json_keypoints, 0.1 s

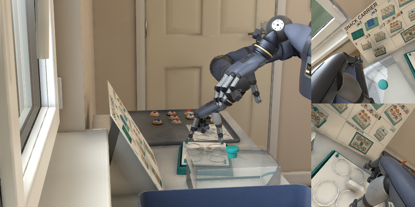R 546 79 864, 3 -1 -100, 95 -31 3, 60, tips 15 -4 125, 19 100 126, 5 42 85, -10 40 66, -22 39 60. L 534 321 1052, 0 0 -100, -100 0 0, 96, tips 15 12 123, 21 -106 124, 4 -106 125, -13 -107 122, -28 -104 102. Base. Camera 1061 1617 1411, -21 -94 -26, -98 22 0
{"right": {"points": [541.9, 79.8, 983.6, 507.5, 91.5, 862.4, 583.8, 66.9, 864.9], "thumb": [14.9, -4.2, 125.1], "index": [18.8, 99.8, 126.0], "middle": [5.4, 42.2, 85.0], "ring": [-10.1, 40.1, 65.7], "little": [-21.7, 39.3, 59.9]}, "left": {"points": [534.2, 320.7, 1171.8, 476.1, 320.5, 1051.8, 592.1, 320.6, 1051.7], "thumb": [15.1, 12.0, 123.1], "index": [21.1, -105.7, 124.2], "middle": [4.0, -106.2, 125.3], "ring": [-12.5, -106.9, 121.6], "little": [-28.1, -104.4, 102.2]}, "base": [0.0, 0.0, 0.000]}

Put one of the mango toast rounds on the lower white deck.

{"right": {"points": [541.6, 79.8, 983.4, 502.7, 92.9, 862.1, 588.1, 65.4, 864.9], "thumb": [14.8, -11.6, 123.3], "index": [15.6, 106.1, 123.4], "middle": [6.3, 42.2, 76.9], "little": [-21.4, 39.4, 59.9]}, "left": {"points": [534.2, 320.6, 1171.8, 476.1, 320.4, 1051.8, 592.1, 320.6, 1051.7]}, "base": [0.1, 0.0, 0.000]}
